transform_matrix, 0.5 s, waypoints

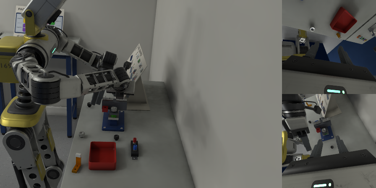R 421 -147 250, 7 74 -67, 100 -9 0, 44. L 311 -102 183, -24 -56 -79, 36 -81 47, 62. Base. Camera 391 -1369 821, 8 90 -42, 100 -5 8
right matrix: 0.063 0.996 0.067 0.421 0.665 -0.092 0.741 -0.147 0.744 -0.002 -0.668 0.250; gripper: 0.044
left matrix: 0.902 0.361 -0.236 0.311 0.176 -0.807 -0.563 -0.102 -0.394 0.467 -0.792 0.183; gripper: 0.062
base: 0.000 0.000 0.000

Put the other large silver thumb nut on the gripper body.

right matrix: 0.063 0.996 0.067 0.420 0.664 -0.092 0.742 -0.147 0.745 -0.002 -0.667 0.249
left matrix: 0.889 0.420 -0.183 0.255 0.366 -0.892 -0.265 -0.128 -0.274 0.168 -0.947 0.126
